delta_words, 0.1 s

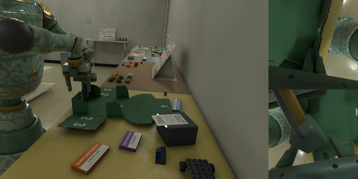R -242 295 806, 4 99 12, 100 -3 -9, 80. L -242 363 909, 2 99 -16, -99 4 10, 3. Base. Camera 1176, 2 33 94, 100 -5 0

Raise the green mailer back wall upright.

R left 7 down 40 away 2 tipaway 0 L right 0 tipaway 0 close 3 B500500500
